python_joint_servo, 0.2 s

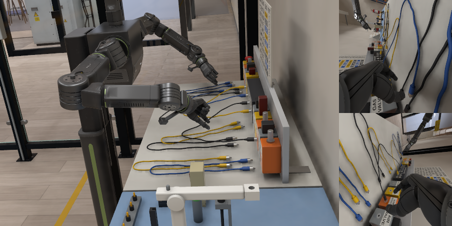R joints 109 105 -118 111 -51 48 64, 419 -401 172, 64 2 -76, 0 100 3, 20, tips 13 17 105, 13 62 106, 5 37 62, -8 34 55, -18 32 50. L joints 112 88 -148 104 -23 24 33, 445 371 58, 64 0 -77, -4 100 -3, 19, tips 12 -17 105, 13 -61 105, 6 -37 62, -9 -34 55, -18 -33 50. Torso joints 781. Base. Camera 476 -1630 721, -13 92 -38, 99 10 -10
right.servo_j([1.900, 1.830, -2.052, 1.941, -0.898, 0.844, 1.115])
right.gripper.move(0.020)
right.move_thumb(0.013, 0.017, 0.105)
right.move_index(0.013, 0.062, 0.106)
right.move_middle(0.005, 0.037, 0.062)
right.move_ring(-0.008, 0.034, 0.055)
right.move_little(-0.018, 0.032, 0.050)
left.servo_j([1.959, 1.543, -2.577, 1.821, -0.393, 0.421, 0.577])
left.gripper.move(0.019)
left.move_thumb(0.012, -0.017, 0.105)
left.move_index(0.013, -0.061, 0.105)
left.move_middle(0.006, -0.037, 0.062)
left.move_ring(-0.009, -0.034, 0.055)
left.move_little(-0.018, -0.033, 0.050)
torso.move(0.781)
base.move(0.000, 0.000, 0.000)

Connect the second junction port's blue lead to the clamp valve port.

right.servo_j([1.901, 1.833, -2.043, 1.945, -0.902, 0.851, 1.124])
right.move_thumb(0.012, 0.016, 0.104)
left.servo_j([1.946, 1.536, -2.578, 1.816, -0.363, 0.411, 0.549])
left.move_thumb(0.013, -0.017, 0.104)
torso.move(0.779)
